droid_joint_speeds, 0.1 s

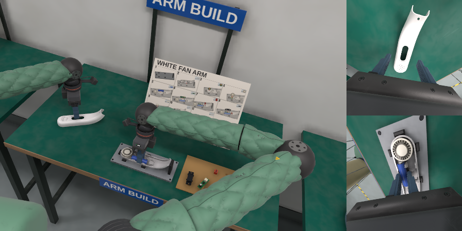R joints -47 95 37 129 97 -82 -7, 502 -456 31, -16 13 -98, 72 -66 -20, 17. L joints 93 -1 -97 72 95 -84 153, 804 -272 74, 0 0 -100, -99 16 0, 70. Torso joints 559. Base. Camera -143 -172 964, 61 -38 -69, -41 -90 13

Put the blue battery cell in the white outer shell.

[0.00, 0.01, 0.00, 0.00, 0.00, 0.01, 0.00, 0.71, 0.00, 0.00, 0.00, 0.00, 0.00, 0.00, 0.00, 0.37, 0.000, 0.000, 0.000, 0.00]
